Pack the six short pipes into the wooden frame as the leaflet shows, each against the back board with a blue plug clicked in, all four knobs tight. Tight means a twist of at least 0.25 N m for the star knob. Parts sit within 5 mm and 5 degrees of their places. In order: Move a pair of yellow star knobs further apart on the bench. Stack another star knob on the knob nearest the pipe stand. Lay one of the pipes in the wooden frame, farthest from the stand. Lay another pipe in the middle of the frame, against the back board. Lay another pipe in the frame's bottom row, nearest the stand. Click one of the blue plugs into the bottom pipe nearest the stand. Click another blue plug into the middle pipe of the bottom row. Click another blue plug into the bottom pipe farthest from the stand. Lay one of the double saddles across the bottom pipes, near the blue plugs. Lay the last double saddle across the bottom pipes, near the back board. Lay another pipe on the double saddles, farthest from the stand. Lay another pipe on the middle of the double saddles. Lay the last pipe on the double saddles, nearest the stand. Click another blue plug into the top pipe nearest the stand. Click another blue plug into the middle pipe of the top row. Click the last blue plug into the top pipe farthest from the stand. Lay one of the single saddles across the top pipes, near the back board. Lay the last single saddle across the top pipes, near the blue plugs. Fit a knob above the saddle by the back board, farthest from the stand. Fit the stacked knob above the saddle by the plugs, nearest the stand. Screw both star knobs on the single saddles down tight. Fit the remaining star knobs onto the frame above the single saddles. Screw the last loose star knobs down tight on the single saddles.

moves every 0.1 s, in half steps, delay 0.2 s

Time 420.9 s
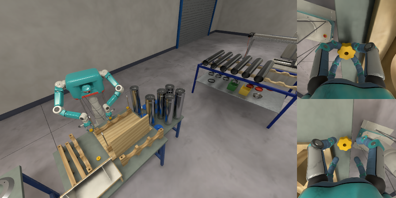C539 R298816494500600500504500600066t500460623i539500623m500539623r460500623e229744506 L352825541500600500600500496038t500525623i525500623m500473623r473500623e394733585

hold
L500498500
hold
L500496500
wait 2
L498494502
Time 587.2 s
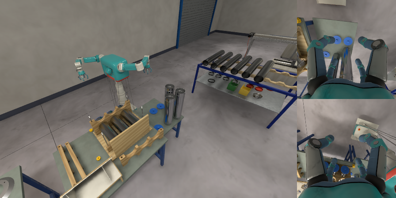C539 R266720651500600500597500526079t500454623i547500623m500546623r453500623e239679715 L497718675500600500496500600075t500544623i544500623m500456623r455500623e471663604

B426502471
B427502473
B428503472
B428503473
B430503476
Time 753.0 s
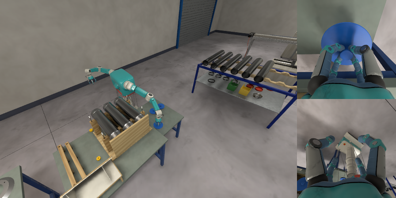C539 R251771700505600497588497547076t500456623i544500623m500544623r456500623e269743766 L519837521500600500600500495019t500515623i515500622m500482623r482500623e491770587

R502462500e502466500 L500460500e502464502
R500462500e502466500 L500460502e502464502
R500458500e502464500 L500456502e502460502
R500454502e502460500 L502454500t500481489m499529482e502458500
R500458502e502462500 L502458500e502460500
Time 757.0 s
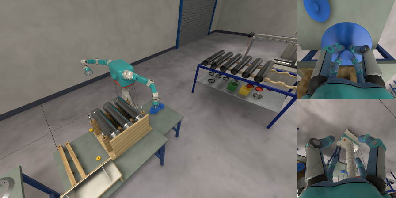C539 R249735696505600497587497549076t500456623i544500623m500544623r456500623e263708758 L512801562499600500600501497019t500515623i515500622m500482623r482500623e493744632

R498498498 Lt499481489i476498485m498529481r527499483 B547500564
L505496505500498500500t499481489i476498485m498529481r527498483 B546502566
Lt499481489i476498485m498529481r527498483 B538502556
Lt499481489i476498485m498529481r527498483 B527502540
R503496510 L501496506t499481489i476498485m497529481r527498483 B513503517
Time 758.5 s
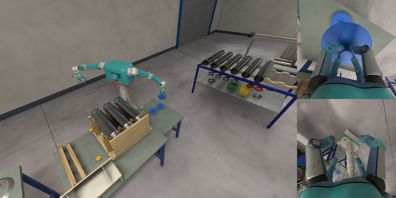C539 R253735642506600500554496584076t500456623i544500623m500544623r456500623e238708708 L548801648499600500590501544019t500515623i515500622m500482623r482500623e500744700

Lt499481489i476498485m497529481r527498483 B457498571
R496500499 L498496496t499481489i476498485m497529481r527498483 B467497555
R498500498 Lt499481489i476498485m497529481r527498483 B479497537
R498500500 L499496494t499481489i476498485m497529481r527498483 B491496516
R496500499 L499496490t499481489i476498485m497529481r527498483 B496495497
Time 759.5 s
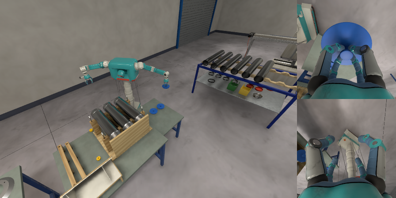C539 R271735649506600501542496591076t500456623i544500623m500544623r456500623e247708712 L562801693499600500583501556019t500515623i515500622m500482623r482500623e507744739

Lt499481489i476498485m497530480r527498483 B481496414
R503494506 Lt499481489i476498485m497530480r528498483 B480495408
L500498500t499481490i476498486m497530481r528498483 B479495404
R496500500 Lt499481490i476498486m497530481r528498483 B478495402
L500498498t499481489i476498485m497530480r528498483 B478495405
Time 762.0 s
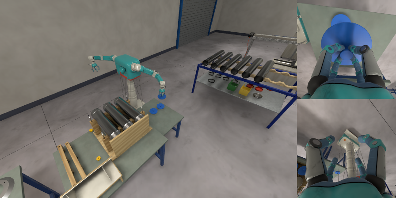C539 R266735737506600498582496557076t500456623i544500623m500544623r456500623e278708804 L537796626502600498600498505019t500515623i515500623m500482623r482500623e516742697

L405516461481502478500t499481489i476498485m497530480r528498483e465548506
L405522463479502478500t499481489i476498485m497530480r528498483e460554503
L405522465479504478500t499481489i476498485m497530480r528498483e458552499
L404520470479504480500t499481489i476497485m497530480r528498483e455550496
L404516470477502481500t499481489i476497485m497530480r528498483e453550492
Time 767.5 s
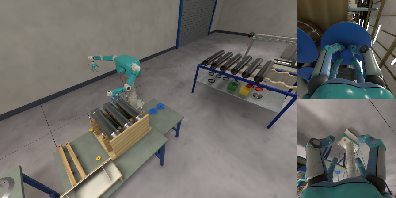C539 R266736737506600498582496557076t500456623i544500623m500544623r456500623e278708804 L382768568567501426553429547019t500515623i515500622m500483623r483500623e408768646

L527496474t499478487i473497482m497534476r531497479
Lt500475483i468500476r534500476
L525498477t500474482i466500474m500536473r535500474
Li467500475
hold
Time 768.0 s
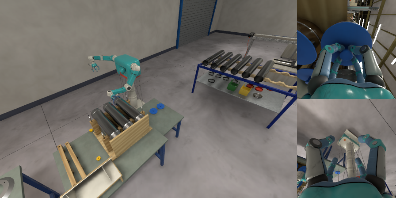C539 R265736737506600498582496557076t500456623i544500623m500544623r456500623e278708804 L383767568566501425553429547019t500515623i515500622m500483623r483500622e409768645

L524498479t500482490i476500486m500526485r525500486
L518498484t500496498i494500498m500507498r507500498
L511498491t500501500i501500500m500499500r499500500
L506498497500500500500t500502500i502500500m500498500r498500500
L500496502t500503500i503500500m500497500r497500500
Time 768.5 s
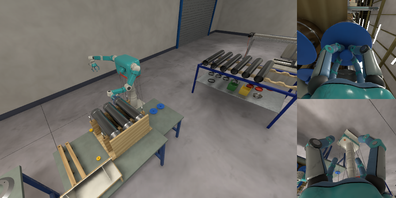C539 R266736737506600498582496557076t500456623i544500623m500544623r456500623e278708804 L383767568567500426553429547021t500516623i517500622m500481623r482500623e409768645

L497496504t500506500i505500500m500496500r496500500
L493496509t500515500i515500500m500487500r486500500
L486498518t500521500i522500500m500480500r479500500
L479498525t500521500i522500501m500480500r480500500
L475496527t500513500
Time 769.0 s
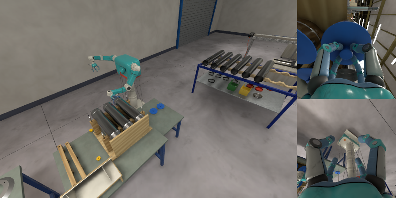C539 R266736737506600498582496557076t500456623i544500623m500544623r456500623e278708804 L381767569567501425553429547040t500527623i526500622m500473623r473500623e408768646

L486498532500502500500r493500500
L515508538502508500500
L544522547504512500500
L567536552504512498500m500499500
L577546551506512497500
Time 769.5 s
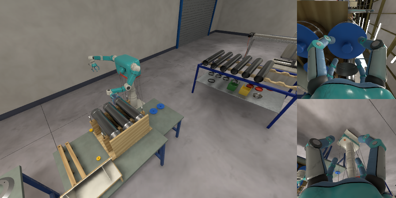C539 R266736737506600498582496557076t500456623i544500623m500544623r456500623e278708804 L380769578563502423555429543073t500544623i544500623m500457623r456500623e413773654

L582550544508512499500
L588548540510510499500
L591546535514510500500
L591546531518510502500
L594544525523512503500
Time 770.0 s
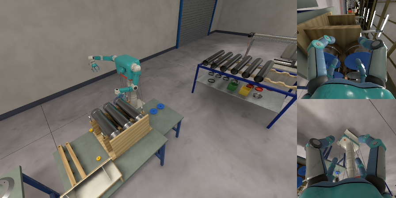C539 R266736737506600498582496557076t500456623i544500623m500544623r456500623e278708804 L402783591554508416558425531074t500544623i544500623m500456623r456500623e439783672

L595542518527512507500e598496546
L596544512529512508500
L594550507531512510500
L589556503532512512500
L585560500530510512500
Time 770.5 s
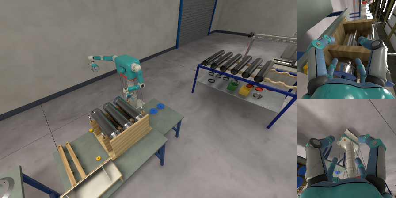C539 R266735737506600498582496557076t500456623i544500623m500544623r456500623e278708804 L430799596542536416566425501074t500544623i544500623m500456623r456500623e465781685

L580566498530508514500
L576568499530506516500
L577568503530504516500
L580566508529502519500
L582562514529498521500
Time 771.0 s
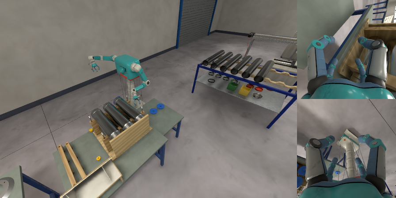C539 R266735737506600498582496557076t500456623i544500623m500544623r456500623e278708804 L450816596530561427574437478074t500544623i544500623m500456623r456500623e485774688

L585556520529496519500
L588550527530494518500
L591540533531492520500
L593530537529488519500
L594524541528486517500
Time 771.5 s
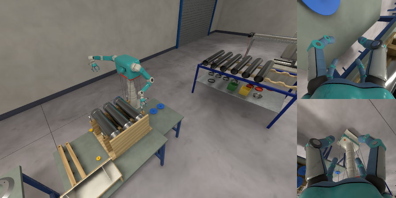C539 R266735737506600498582496557076t500456623i544500623m500544623r456500623e278708804 L474833602519583448585459466074t500544623i544500623m500456623r456500623e502763688

L594518545528486517500e550446498
L594514547526484517500
L592512547524482515500
L594512547524482513500
L594514547524482511500e527460489
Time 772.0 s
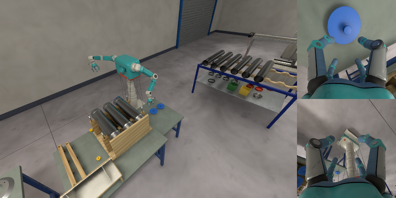C539 R266735737506600498582496557076t500456623i544500623m500544623r456500623e278708804 L503839616510596475595483473074t500544623i544500623m500456623r456500623e515747687

L594514547522480511500e517472490
L594516547519480510500e511480489
L590516545517482508500e506490487
L578516541513484508500
L559510533509486507500
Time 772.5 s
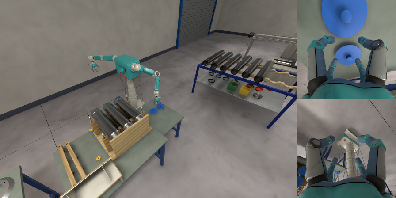C539 R266735737506600498582496557076t500456623i544500623m500544623r456500623e278708804 L527843629504600494599496488074t500544623i544500623m500456623r456500623e520740684

L530504518
L509500505502498500500
hold
L498498500
L498506502t500494500i494500500m500506500r506500500
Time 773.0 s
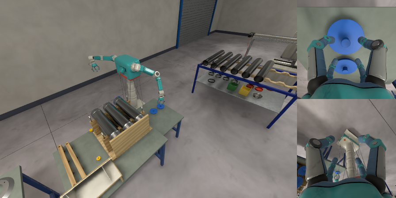C539 R266735737506600498582496557076t500456623i544500623m500544623r456500623e278708804 L537845635500600500600500496074t500544623i544500623m500456623r456500623e520740683

L499534508t500488500i488500500m500512500r512500500
L499556510t500488500i488500500m500512500r512500500
L501560506t500487500i488500500m500512500r512500500
L500550504t500487500i487500500m500513500r512500500
L500526500t500487500i487500500m500513500r512500500
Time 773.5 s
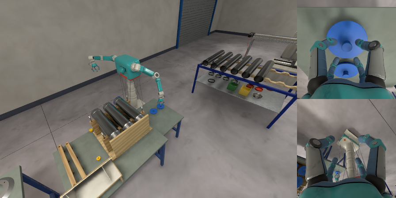C539 R266735737506600498582496557076t500456623i544500623m500544623r456500623e278708804 L537856636500600500600500496050t500531623i533500624m500468623r468500623e515748680

Lt500487500i487500500m500513500r513500500
Lt500493500i487500500m500513500r513500500
Lt500494499i493500499m500506499r506500499
Lr504500498
Lt500486493i484500491m500519490r519500490
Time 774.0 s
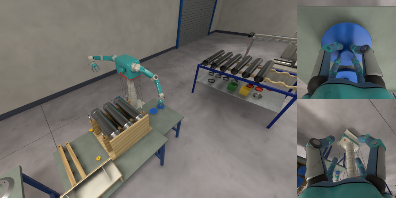C539 R266735737506600498582496557076t500456623i544500623m500544623r456500623e278708804 L537859636500600500600500496022t500517624i517500624m500481625r480500625e514751678

Lt500480489i475500484m500528483r528500483
Lt500480488i475500484m500529482r528500483
Lm500529482r528500483
hold
hold
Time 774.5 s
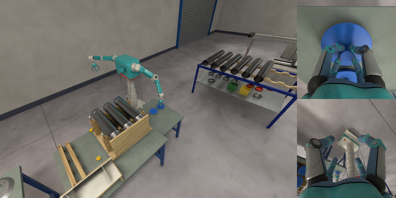C539 R266735737506600498582496557076t500456623i544500623m500544623r456500623e278708804 L537859636500600500600500496019t500515623i514500623m500482624r481500623e513751678

L495466495m500529481r528500482
L486434488498502500500
L470420473494506499500
L452422458488508499500
L437434447486508500500
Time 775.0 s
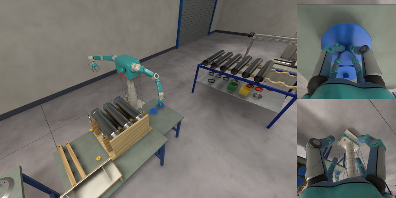C539 R266735737506600498582496557076t500456623i544500623m500544623r456500623e278708804 L535850634500600499600500495019t500515623i514500623m500482624r481500623e519742682

L427448445486510498500e507486505
L420456443483510496500e499502504
L416462444481510496500m499529482e494512503
L413466448481508496500i477499486m499529482e488522501
L413468452479508495500m499529482e482532502
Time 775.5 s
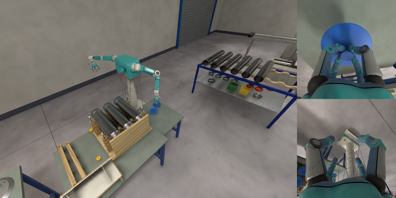C539 R266736737506600498582496557076t500456623i544500623m500544623r456500623e278708804 L513834617503598482599494485019t500515623i514500623m500482624r481500623e521739684

L410466455477508493500m499529482e476540503
L408466459477508493500i477499486m499529481r528499483e472546503
L409466463477506493500
L407464467477504491500
L406460469474504489500i477499486m499529481r528499483
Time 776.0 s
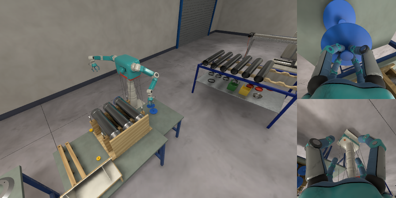C539 R266736737506600498582496557076t500456623i544500623m500544623r456500623e278708804 L488826604507592462597484480019t500515623i514500623m500482624r481500623e514750685

L406460473474502489500i477499486m499529481r528499483
L406458477474500489500i477499486m499529481r528499483e439560497
L407456481474500489500i477499486m498529481r528499483
L405454486472500489500i478499486m498529481r528499483
L406452488474498487500i478499486m498530480r529499482
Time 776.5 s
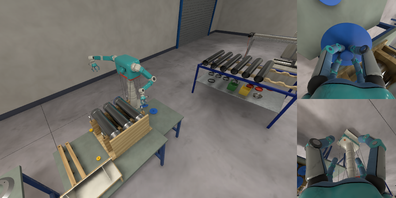C539 R266735737506600498582496557076t500456623i544500623m500544623r456500623e278708804 L464816597515581443594471483019t500515623i514500623m500482624r481500623e499765683

L406452491474496487500i479499487m498531480r529499482
L406452493474496487500t500483490i479499487m498531479r529499482
L407452497476496485500i479499487m498532479r529499482
L405456500476494485500i479498487m498532479r529498481
L403460500476494485500i479498487m498532479r529498481
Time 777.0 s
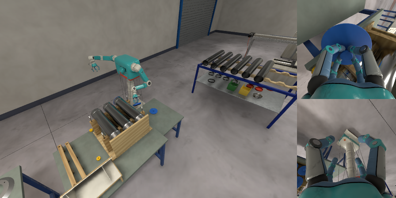C539 R266735737506600498582496557076t500456623i544500623m500544623r456500623e278708804 L435801594526560424589455495019t500513622i514500622m500481624r481500623e478778678

L402462502478494485500t499484490i479498488m498532479r529498482
L400464504480492482500t499484490i479498488m498532479r529498482
L400468504479490480500i480498488m498532479r529498482
L400466502479490480500t499484491i479497488m497532479r529498482
L401462498479490480500t499484491i479497488m497532479r529497482e383492484
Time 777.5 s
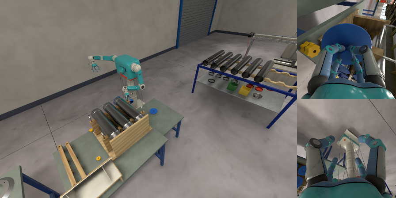C539 R266735737506600498582496557076t500456623i544500623m500544623r456500623e278708804 L410792594538540417582443510019t500513622i514500622m500481624r481500623e451784669

L404456490482488482500t499484491i480497488m497532479r529497482e376482495
L409452483484486482500t499484491i480497488m497532479r529497482e381472483
L419446468483486480500i480497488m497532478r529497481e396462457
L430440454483486480500t499484491i480497488m497532478r530497481e408454441
L446442454486486484500t499484491i480497488m497532478r530497481e419452452
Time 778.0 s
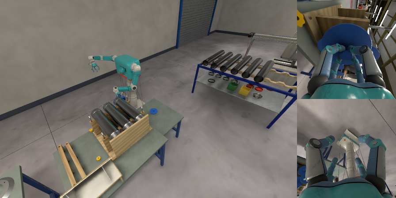C539 R266736737506600498582496557076t500456623i544500623m500544623r456500623e278708804 L382778589555513417565432533019t500513622i514500622m500481624r481500623e419777662

L461452461490488487500t499484491i480497489m497532478r530497481e435458466
L479470478t499484491i480496489m497533478r530497481
L495488495498500498500t499484491i480496489m497533478r530497481
Lt499484491i480496488m497533477r530497481
Lt499484491i480496488m497533477r530497481
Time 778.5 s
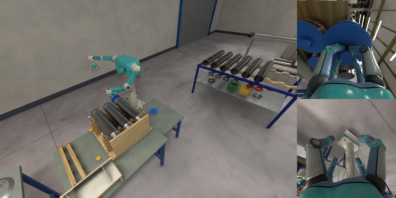C539 R266736736506600498582496557076t500456623i544500623m500544623r456500623e278708804 L373768581562500422555429544019t500514622i514500623m500481624r481500623e405769654

Lt499484491i480496488m497533477r530496480 B501500500
Lt499484491i480496488m497533477r530496480 B508500500
Lt499484491i480496489m497533477r530496480 B522500500
Lt499485491i480496488m497533476r530496480 B535500500
Lt499485491i481496488m497533476r530496480 B546500500
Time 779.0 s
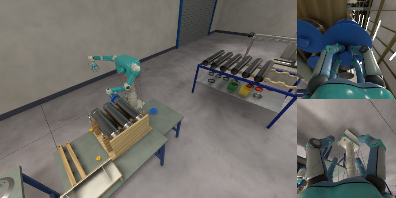C539 R263735734506600498582497557076t500456623i544500623m500544623r456500623e274708800 L370767579562500422555429544019t500514622i514500622m500481624r482500623e402769650

Lt499485491i481496489m497533476r530496480 B553500500
L500498500500498500500t499485491i481496489m497533476r530496480 B554500500
Lt499485491i481496489m497533476r530496480 B551500500
L502496502t499485491i481495489m497533476r530496480 B545500500
Lt499485492i481495490m497533477r530496480 B533500500
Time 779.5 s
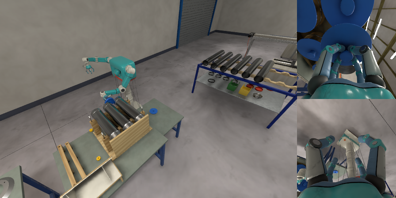C539 R244736716506600498582496557076t500456623i544500623m500544623r456500623e254708782 L351768561563500422555429544019t500514622i514500622m500481623r482500623e381769632

Lt499485492i481495490m497533476r530496480 B518500500
Lt499485492i481495490m497534476r530496480
Lt499485492i481495489m497534476r530496480
Lt499485492i481495490m497534476r530496480
Lt499485492i481495490m497534476r530496480
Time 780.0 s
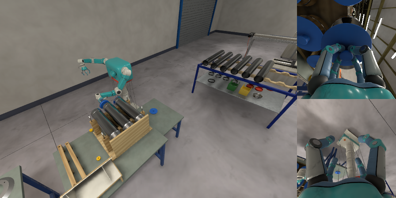C539 R236735709506600498582496557076t500456623i544500623m500544623r456500623e247708776 L343767553563500422555429544019t500514623i514500623m500481623r482500623e375769626

Lt499485492i481495490m497534476r531496480
Lt499485491i481495489m497534475r531496479
Lt499485491i481495489m497534475r531496479
Lt499485492i481495489m497534475r531495479
Lt499485492i482495490m496534476r531495479
